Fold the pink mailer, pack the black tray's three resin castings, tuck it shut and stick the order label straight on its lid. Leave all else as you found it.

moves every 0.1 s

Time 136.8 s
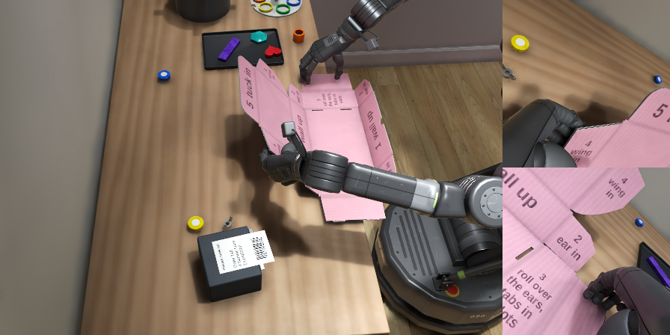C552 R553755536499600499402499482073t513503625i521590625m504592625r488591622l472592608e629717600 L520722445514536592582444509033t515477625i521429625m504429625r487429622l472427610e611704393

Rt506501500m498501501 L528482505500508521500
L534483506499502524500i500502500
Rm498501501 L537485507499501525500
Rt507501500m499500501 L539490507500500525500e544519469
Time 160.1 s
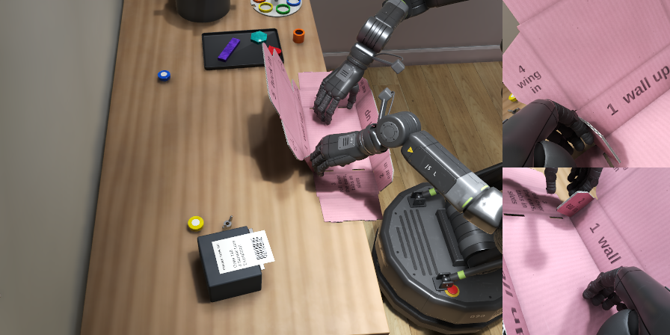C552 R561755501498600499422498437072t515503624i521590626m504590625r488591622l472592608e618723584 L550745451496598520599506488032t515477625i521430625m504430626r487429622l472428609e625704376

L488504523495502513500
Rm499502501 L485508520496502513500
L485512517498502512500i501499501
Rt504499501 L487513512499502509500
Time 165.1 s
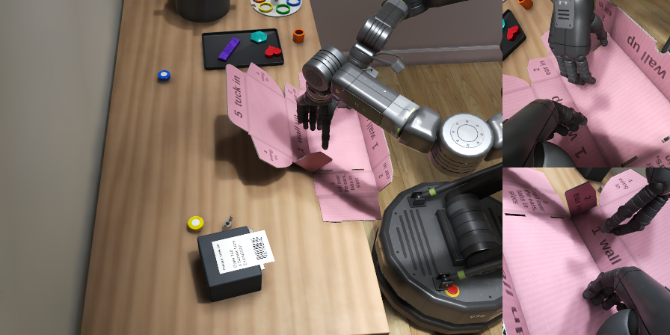C552 R561755501499600499422499437071t515503625i521590626m504590625r488591622l472592608e617723584 L543734463503591458501458409094t515508624i521398626m504399625r487397621l473400605e598685413

Rt500497499m500505501 L490508504492524493500
L490510503491523493500
L489515501493518495500
L486519500
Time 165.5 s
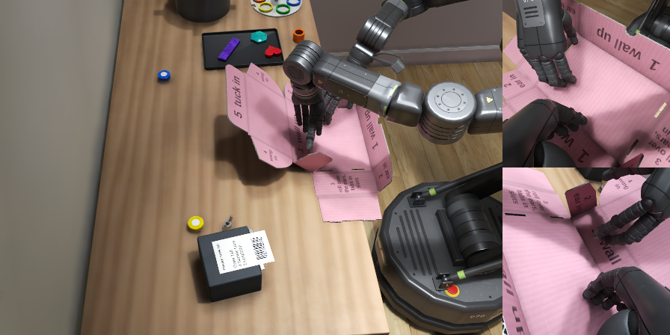C552 R561755501499600499422499437072t515503624i521590626m504590625r488591622l472592608e617723584 L539738464498586449471451418094t515508624i521398626m504399625r487397621l473400605e595683432

L488518498499503500500
hold
hold
hold
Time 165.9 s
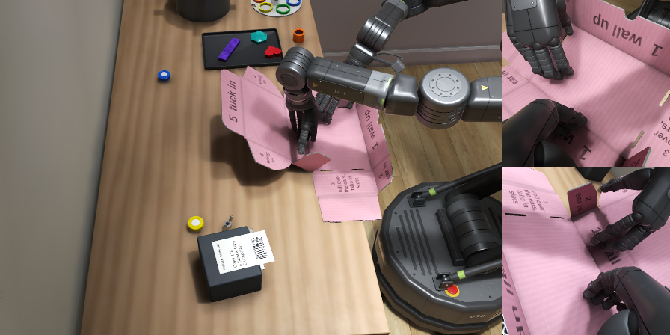C552 R561755501499600499422499437072t515503624i521590626m504590625r488591622l472592608e617723584 L536743463496586448469450419094t515508624i521398626m504399625r487397621l473400605e596684440

Rt500497501
Lr500501501
L500501499
L500501498
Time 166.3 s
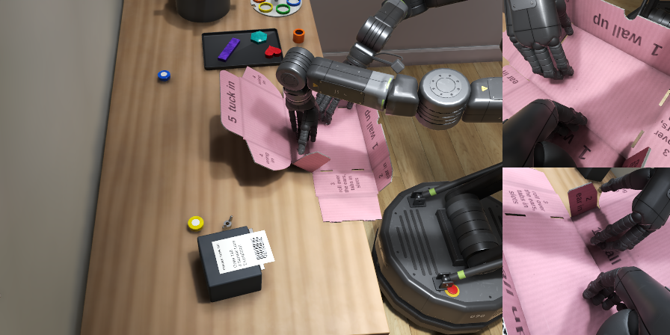C552 R561755501499600499422499437071t515504625i521590626m504591625r488591622l472592608e617723584 L536743463496586449469450419095t515508624i521398626m504399625r488397622l473400605e596684440

Rm501504501
hold
hold
L501499499504501500500
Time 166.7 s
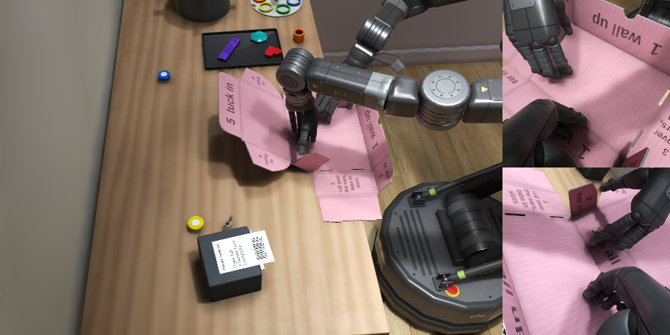C552 R561755501499600500422499437071t516504625i521590626m504591625r488591622l472592608e617723584 L536743463496586449469450419095t515508624i521398626m504399625r488397622l473400605e596684439

Rt499496499 L502499498508503500500r499502500
L503498498511504500500r500501500
L504498498511504500500r500500499
R504512502m500505501 L504498498511503500500r500499500
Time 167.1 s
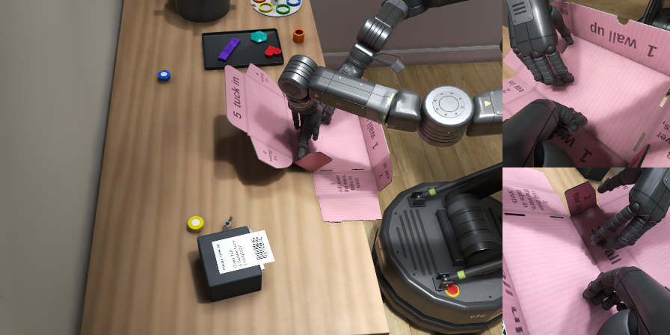C552 R561755501499600499422499437072t515503624i521590626m504590625r488591622l472592608e617723584 L537743463494592461465462415095t515508624i521398626m504399625r487399622l473400605e596686430

L504499498510503500500
L507499499505501502500
Rt499496500 L512499501499500504500e504501472
L517500501494499506500e504501471
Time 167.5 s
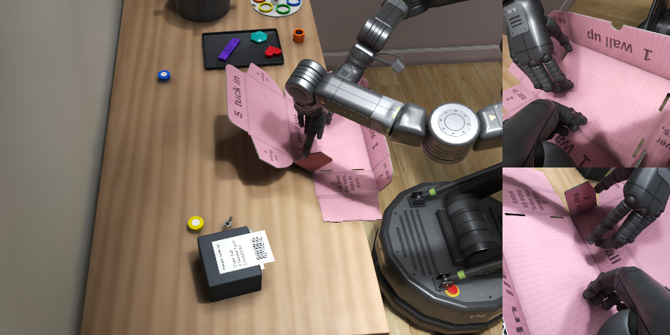C552 R561755501499600499422499437071t515503624i521590626m504590625r488591622l472592608e617723584 L540743463490593465465464414095t515508624i521398626m504399625r487398622l473400605e597689421

L519502501492498507500e504501475
L519504501491496508500
L519506501491495508500
L518508501492495508500
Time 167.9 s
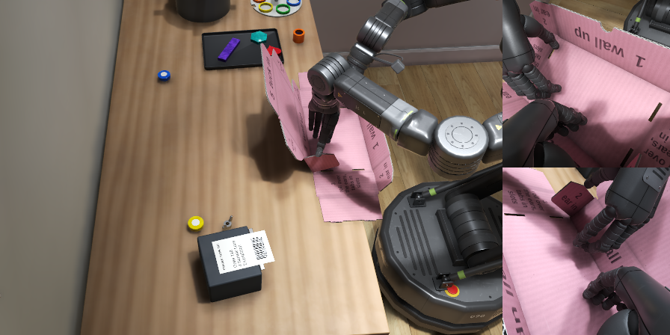C552 R561755501499600499422499437071t515504624i521590626m504591625r488591622l472592608e617723584 L547744463482587454473450417095t514509624i521398626m504399625r487398622l473400605e598689412

L517508501493496507500t501499501
L514508501495497506500
L512507501497498505500t502498501
L507506500
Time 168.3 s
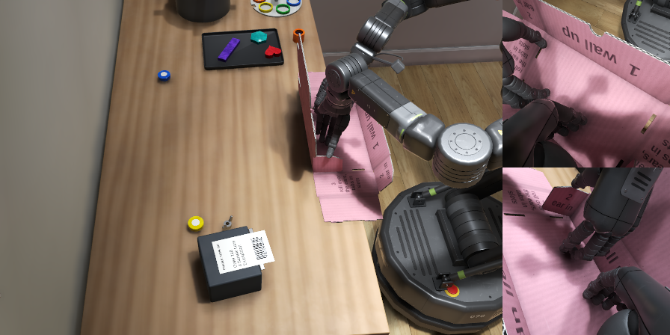C552 R561755501499600499422499437071t515504624i521590626m504591625r488591622l472592608e617723584 L552747463477582448481443420096t514509624i521398626m504399625r487398622l473400605e600690409

Rm500504502 L503505500
L500506499500500500500t502498501
Rt500496500 L500507499
Li501496499r500501500l499500500
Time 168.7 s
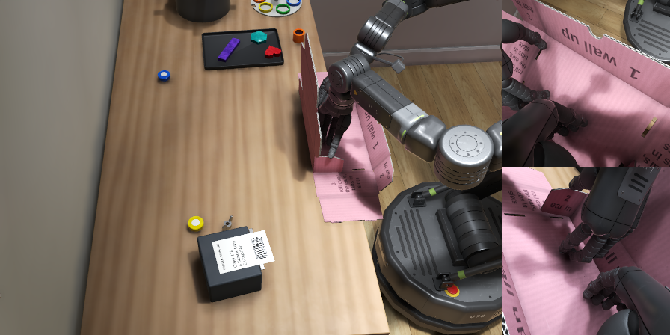C552 R561755501499600499422498437071t515504624i521590626m504591626r488591622l472592608e617723584 L552747464477583449481444419094t515509624i520401626m504399625r487398622l473400605e600691408

Rm500504501 Lt500493502i500498500m500501500r500505500l499502501
Lt500492502i500499500m500502500
Lt500492502
Lm500502500
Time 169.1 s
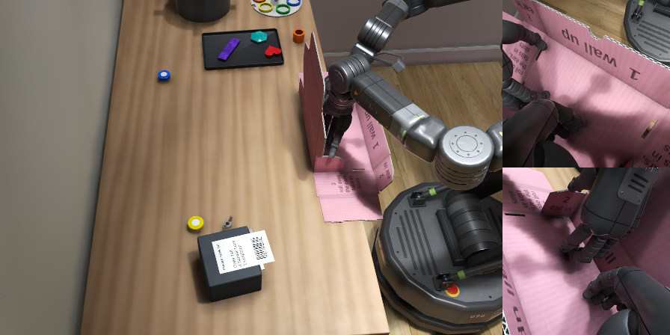C552 R561755501499600499422499437071t515504624i521590626m504591626r488591622l472592608e617723584 L552747464477583449481444419091t516507625i520402626m504400625r487402622l472404607e600691408

Lt499496501i501498499m500501500r500501500
R502503502t500504500i500495500m500496500r500495500l500495501 L498507497498500500500t499498500i501497499m500499500
R502487502t500510500i500490500m500489500r500489500l500489501 L498508497t499499500i501496499
R499478509t500511500i500489500r500488500l500488501 L498508497497500500500
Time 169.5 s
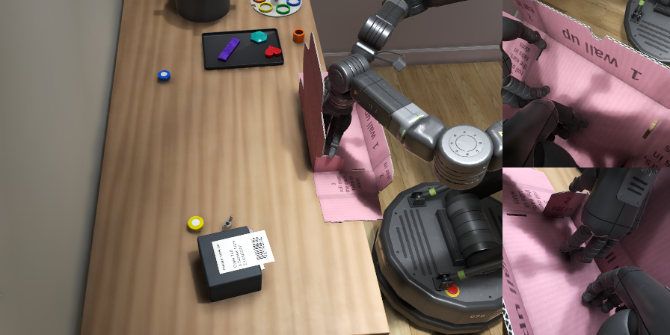C552 R562752502500600500422500437059t515510625i521583626m504585626r488584622l473584609e617723584 L552748464477583449481444419091t516508624i521403627m504400625r487403622l472404606e600691408

R494479520t500511500i500489500m500489500r500488500l500488500 Lt499499500
R492489535498503499500t500510500i500489500m500489500r500489500l500495500
R490494548494508499500t500509500i500494500m500494500r500495500l500496500
R489495556489513498500t500502500i500495500m500494500r500496500l500496500
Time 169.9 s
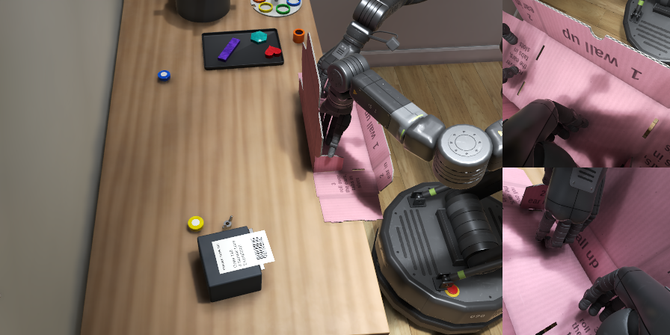C552 R558748516501600495418498442036t515522625i521572626m504574626r488573622l472576609e620718593 L552748464477582448481444419092t515509624i521403627m504400625r487403622l472404606e600691408

R489495558486516497500i500499500m500499500e536484540
R484495553485518496500t501511497i500492498m500495498l500498500 Lt500499501
R474495544484519496500t500502500i500499500m500498500
R463497529484519496500t501507499i500496499m500497499
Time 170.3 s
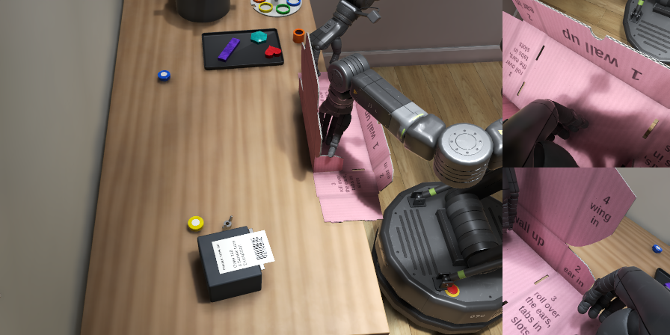C552 R551746535502597474407492464027t515526624i521568625m504570625r488571622l472573609e632713605 L552748464477582448481444419093t515509624i521403627m504400625r487403622l472404606e600691408

R454498510485518497500t500496501i500503501m500500501 Lt500496501l500499500
R458498496489514498500 Lt500495501i500496499m500501500
R473498491494508499500m500501500 Lt500496501i500495499
R487498491
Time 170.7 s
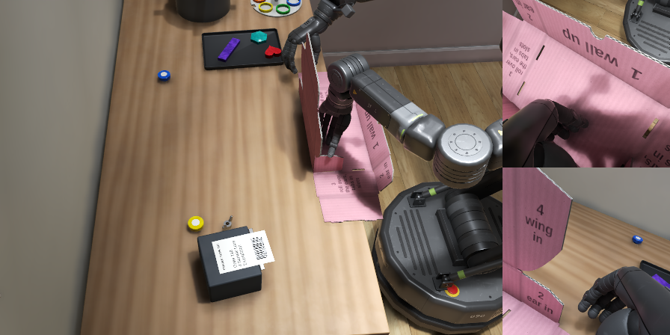C552 R537745534499592461402491481031t515524624i521570626m504570625r488571622l472573609e627716600 L552748464477582448481444419092t515509624i521403627m504400625r487403622l472403606e600691408

R494499492 L500508496t500498501m500499500
R497501489501500500500
R501504482 Li500494499
R504507476 Lt500496501i500495499
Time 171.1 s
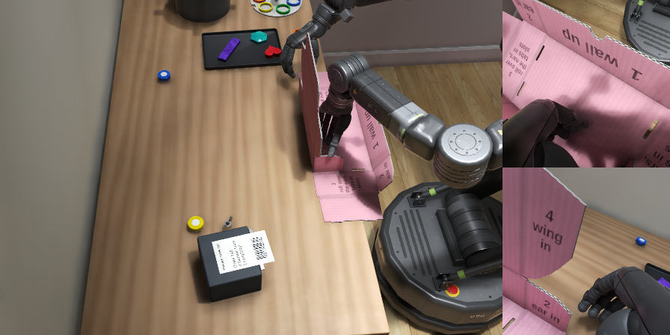C552 R537746530499592462402491481031t515523624i521570626m504571625r488571622l472573609e625718597 L552748464477582448481444419093t515509624i521403627m504399625r487403622l472403606e600691408

R506508473 Lt500492502i500497499m500502500
R509507478501500501500 Lt500494502i500496499m500501500
R516505488502500502500 Lt501495501
R522502495504500503500 Lt500497501i500495499
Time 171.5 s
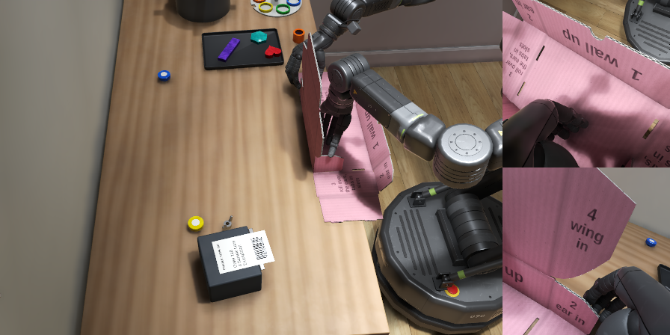C552 R541749523498593463402490481032t515523624i521570626m504571625r488571622l472573609e625721594 L552748464477582448481444419091t515508624i521403627m504400625r487403622l472403606e600691408

R526500495506501505500 Lt500498501m500499500
R526499489508501505500
R524499483508500506500 Lt499499500
R519499478507499507500i500498499
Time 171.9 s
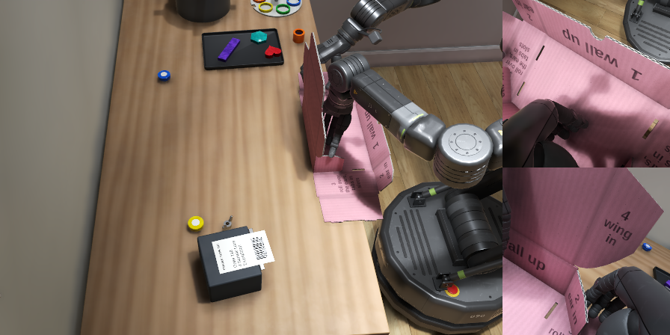C552 R550748519490596472403484480033t515523624i521572626m504571625r488571622l472573609e629723596 L552748464477582448481444419091t516508624i521403627m504400625r487403622l472403606e600691408

R515501475507498509500i500497499 Lt499497501
R510502473506498512500 Lt499498501
R503502472506498514500e499515483
R496503472505498515500i500498500e498516481
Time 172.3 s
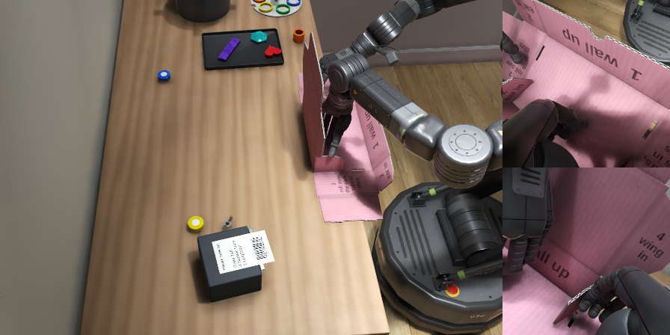C552 R553749510475595480407470477031t515523624i521569625m504571625r488571622l472573609e630728591 L552748464477582448481444419092t515508624i520403627m504400625r487403622l472403606e600691408

R489503473504498515500e497516480 Lt499497501
R487503479502499513500e499514482 Lt500496501
R487503485500499510500i500501500
R490502491499498506500i500502500
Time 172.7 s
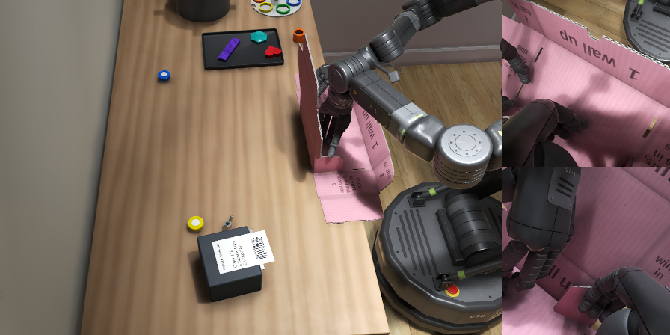C552 R548750503460590481414456474031t515523624i521569625m504569625r488571622l472573609e629734584 L552748464477582448482444419092t515509624i520404627m504400625r487403622l472403606e600691408

R495501496499499503500
hold
Rm500502501 Lt500496501
hold
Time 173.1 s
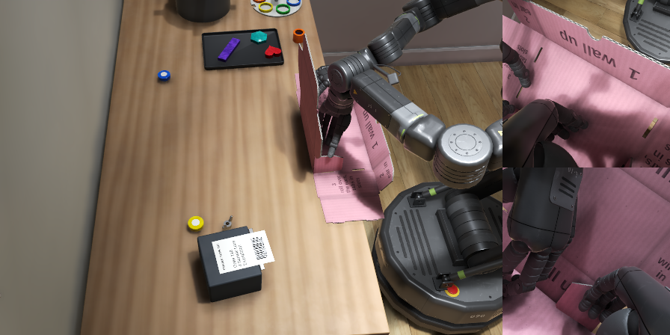C552 R547750502459589480415455474031t515523624i521570625m504569625r488571622l472573609e629734583 L552748464477582448482444419092t514509624i520404627m504400625r487403622l472403606e600691408

Lt501497501
Lt501497501
R499500499m501502501
R505494504502500496500
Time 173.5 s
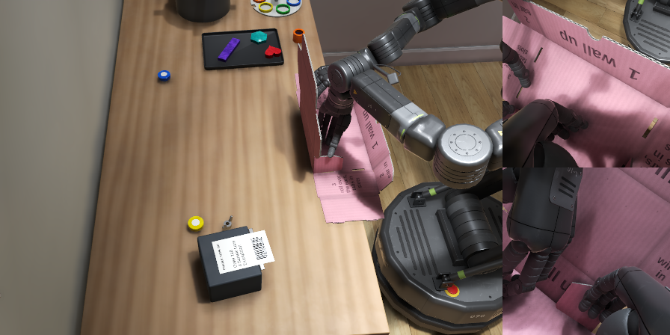C552 R547750502459589480414455474032t515523624i521570625m504570626r488571622l472573609e629734583 L552748464477582448482444419093t514509624i520404627m504400625r487403622l472403606e600691408

R515483512505501490500 Lt501494502i501495499m500501500
R523471517507503484500m500502500
R526465516508503481500
R521471510507502484500m499499499 Lt500496501
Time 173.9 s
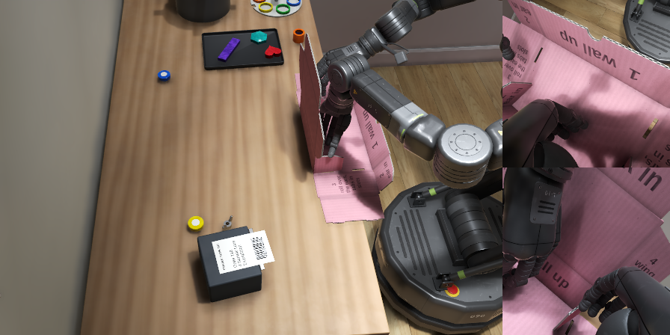C552 R556740508477597489407475474033t515523624i521570625m505572626r488571622l472573609e624728586 L552748464477582448482444419091t515508624i520404627m504400625r487403622l472403606e600691408

R512483504504501490500 Lt500497501m500499500
Li501494499
R500499500 Lt500498501
R499499500501500500500
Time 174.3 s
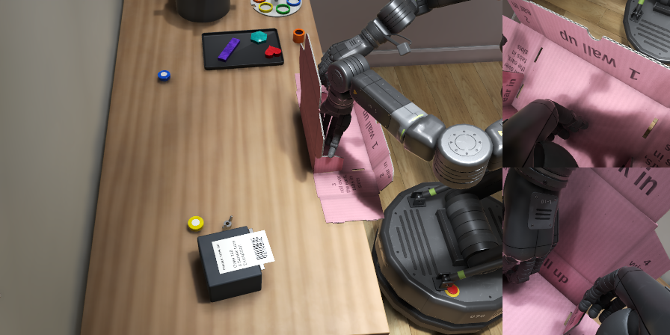C552 R558737509483598491405481475032t515523624i521570625m504571625r488571622l472573609e621725586 L552748464477582448482444419092t515509624i520404627m504400625r487403622l472403606e600691408

Lt500496501
Lt500494502i501495499m500501500
hold
hold
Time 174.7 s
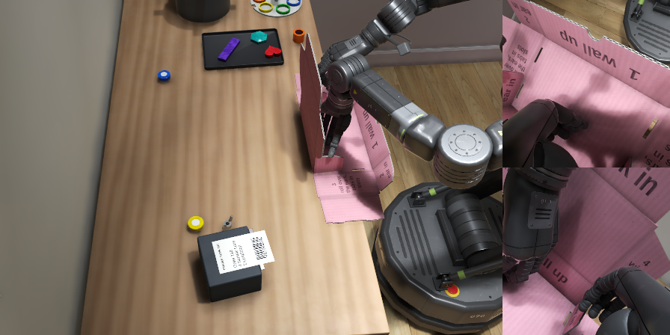C552 R558737509482598492405481474032t515523624i521570625m504571625r488571622l472573609e620725586 L552748464477582448482444419090t515508624i520404627m504400625r487403622l472403606e600691408

R499500498 Lt500496501i501495499
Lt500497501i501494499m500499500
R499500498 Lt500498500
Li501494498
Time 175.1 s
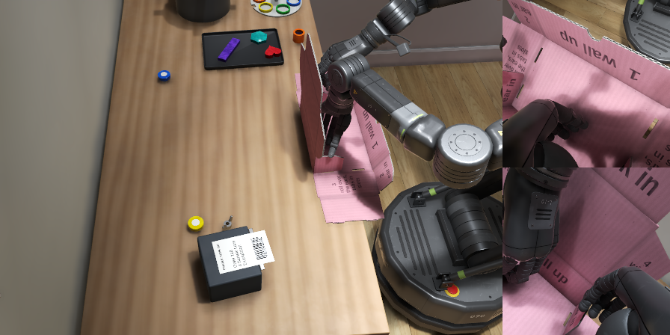C552 R558738509482598492405481474032t515523624i521570625m504571625r488571622l472573609e620725586 L552748464477582448482444419091t516508624i520404627m504400625r487403622l472403606e600691408

hold
Lt499499501i501493499
hold
R502499501
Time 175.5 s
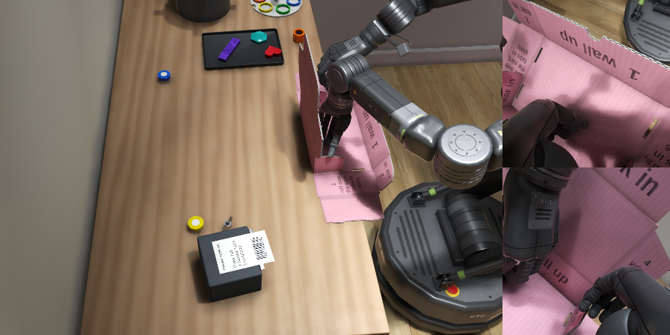C552 R558737509482598492405481474032t515523624i521570625m504571625r488571622l472573609e620725586 L552748464477582448482444419093t515510624i520404627m504400625r487403622l472403606e600691408

R516496509502497498500
R531494520503495496500 Lt500494502i501495499m500501500
R541495527504493494500
R543500527505493493500e522482535 Lt501495502
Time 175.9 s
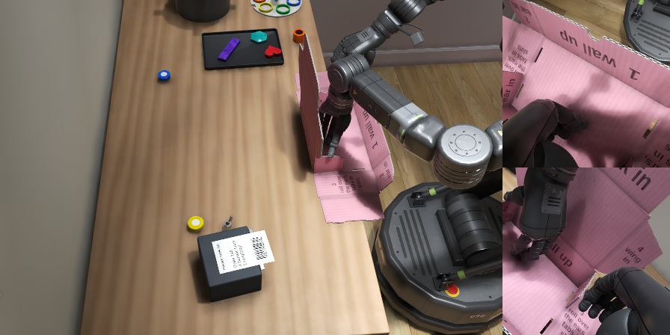C552 R570736517488599495406487467032t515523624i521570625m504571625r488571622l472573609e625722593 L552748464477582448482444419091t515509624i520404627m504400625r487403622l472403606e600691408

R536508519506491490500
R525519509506491488500 Lt500497501i501494499m500499500
R508530501504493490500
R493536498 Lt500498500i501493498
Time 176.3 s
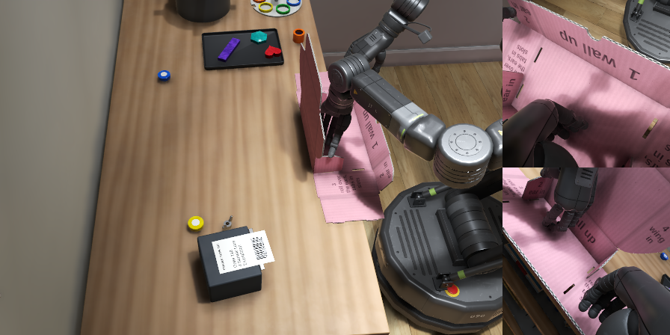C552 R578744521500600500409501458032t515523624i521570625m504571625r488571622l472573609e630719600 L552748464477582448482444419091t515508624i519404627m504400625r487403622l472403606e600691408

R484530498 Lt500497501i501494499
R482518498 Lt500495501i501495499m500501500
R480503496501497499500
R478494494502492497500 Lt500497501i501494499
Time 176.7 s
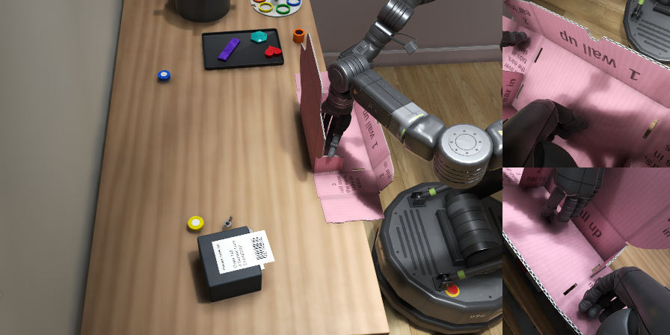C552 R571750520502600501411502455033t515523624i521570625m504571625r488571622l472573609e630721598 L552748464477582448482444419090t515508624i519404627m504400625r487403622l472403606e600691408

R477489489503488495500 Lm500499500
R478489485503486494500t500501500 Lt500498500i502493498
R481489478504486494500
R485490474504486494500t500502500 Lt500496501i501494498
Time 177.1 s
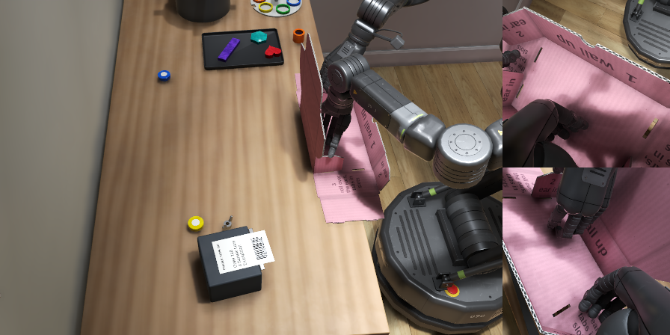C552 R564747514509599507421511440033t515522624i521570625m504570625r488571622l472573609e619719591 L552748464477582448482444419091t515508624i520405627m504400625r487403622l472403606e600691408

R491492471505486494500 Lt500497501
R497496470505487495500 Li501493498
R502499470502493498500t501503500 Lt500498501
R507502472500501501500
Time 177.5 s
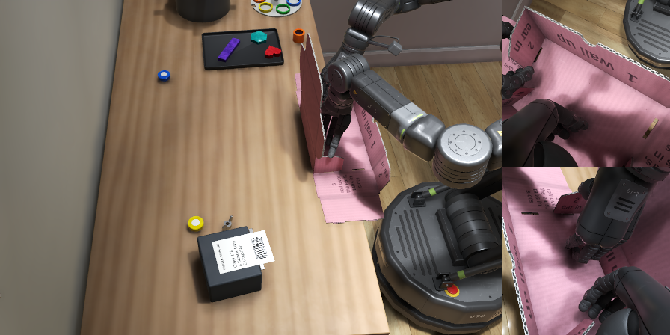C552 R563745505513598513430519431033t514522625i521570625m504570625r488571622l472573609e610717580 L552748464477582448482444419091t516509624i520405627m504400625r487403622l472403606e600691408

R512504477497508504500
R516506481496511505500t501504499 Lt499495501i501493498
R515507487496510505500 Lt499492502i501495499m500501500
R513505492497508503500 Lt499493502
